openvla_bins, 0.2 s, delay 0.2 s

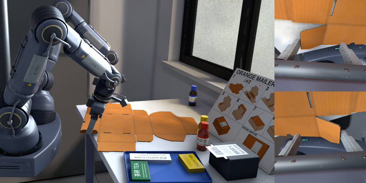R -180 126 1253, -36 81 45, -4 47 -88, 91. L -197 53 1506, -33 94 2, 15 7 -99, 91. Base. Camera 1328, 5 -96 -28

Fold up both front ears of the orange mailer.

127 121 142 136 128 129 140 128 131 112 119 128 128 140 128 128 128
